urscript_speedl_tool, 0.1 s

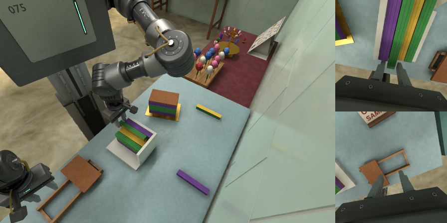R -359 584 111, 0 100 0, -72 0 -69, 42. L -182 628 418, 0 100 0, -55 0 -83, 31. Base. Camera 741, 4 79 61, 100 -5 0

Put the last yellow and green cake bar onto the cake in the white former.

speedl(in_tool([0.000, 0.000, 0.000, 0.00, 0.00, 0.00]), a=5) # right
rq_move(158) # right
speedl(in_tool([-0.014, 0.002, -0.019, 0.00, 0.00, 0.00]), a=5) # left
rq_move(184) # left
set_base([0.000, 0.000, 0.00])
